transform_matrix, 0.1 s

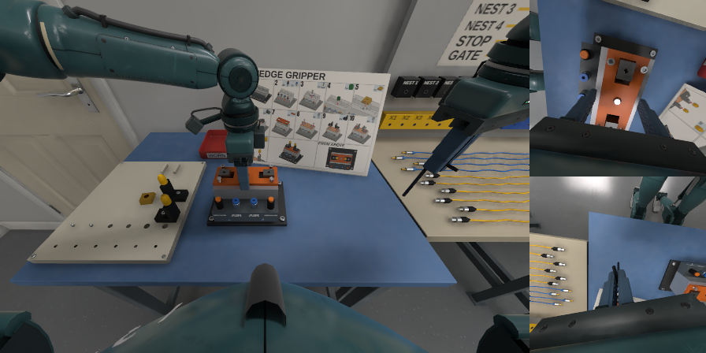R 332 -274 1069, 3 1 -100, -36 93 0, 4. L 426 45 964, 0 -1 -100, 100 0 0, 72. Base. Head 0 43. Camera 112 0 1244, 73 0 -68, 0 -100 0
right matrix: -0.934 -0.357 0.029 0.332 -0.357 0.934 0.008 -0.274 -0.030 -0.003 -1.000 1.069; gripper: 0.004
left matrix: 0.002 1.000 0.003 0.426 1.000 -0.002 -0.005 0.045 -0.005 0.003 -1.000 0.964; gripper: 0.072
base: 0.000 0.000 0.000
head: 0.001 0.751

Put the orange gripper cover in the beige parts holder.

right gripper: 0.000
left matrix: 0.002 1.000 0.003 0.425 1.000 -0.002 -0.005 0.045 -0.005 0.003 -1.000 0.964; gripper: 0.032
